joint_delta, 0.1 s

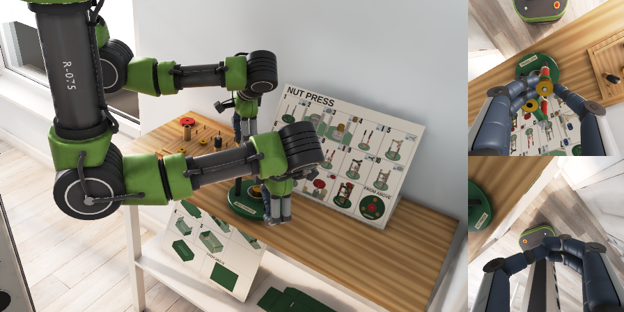R joints 18 -7 108 41 -99 96, 422 -256 177, 0 0 -100, -28 -96 0, 0, tips 0 -4 128, 12 4 130, -12 5 130. L joints -34 20 79 -39 -112 -77, 514 10 199, 0 0 -100, 17 99 0, 21, tips 0 19 146, 12 -19 147, -12 -19 147. Torso joints 828. Base. Camera -32 -770 770, 47 69 -55, 85 -52 7

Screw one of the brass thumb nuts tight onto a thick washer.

R500500501500500500500t500500500i500500499m500499500 L492458559486622322482t500488495i500512496m500512496 B500500500
